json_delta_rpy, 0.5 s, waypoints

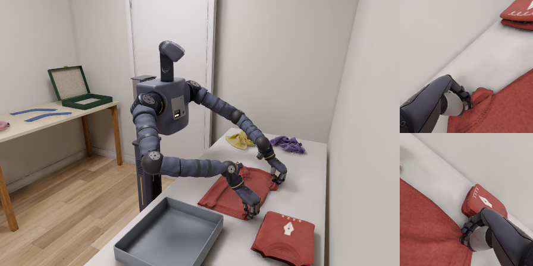R 627 -229 17, 1 0 -100, 100 1 1, 3, tips 15 37 125, 21 56 126, 4 53 126, -12 53 122, -28 54 110. L 672 71 18, -4 0 -100, -100 -1 4, 0, tips 15 -39 126, 20 -54 127, 7 -50 127, -12 -47 122, -28 -49 110. Base. Camera 858 -1148 742, -43 82 -36, 88 47 2

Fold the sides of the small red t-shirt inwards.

{"right": {"position": {"x": -1.4, "y": -0.2, "z": -2.0}, "grip": 0.00, "thumb": {"thumb_x": 0.6, "thumb_y": 16.8, "thumb_z": -4.5}, "index": {"index_x": -0.1, "index_y": -10.8, "index_z": -2.2}, "middle": {"middle_x": -0.2, "middle_y": -8.0, "middle_z": -1.7}, "ring": {"ring_x": 0.0, "ring_y": -5.0, "ring_z": 0.0}, "little": {"little_x": 0.0, "little_y": -4.1, "little_z": -0.1}}, "left": {"position": {"x": 0.2, "y": 0.0, "z": -2.1}, "rotation": {"roll": 0.0, "pitch": 0.1, "yaw": 0.0}, "thumb": {"thumb_x": 3.7, "thumb_y": -35.4, "thumb_z": -17.7}, "index": {"index_x": -1.0, "index_y": 21.1, "index_z": -9.2}, "middle": {"middle_x": -1.6, "middle_y": 12.1, "middle_z": -7.0}, "ring": {"ring_x": 0.0, "ring_y": -0.6, "ring_z": -0.1}, "little": {"little_x": 0.1, "little_y": -0.4, "little_z": 0.0}}, "base": {"forward": -0.1, "left": 0.0, "turn_left": 0.0}}
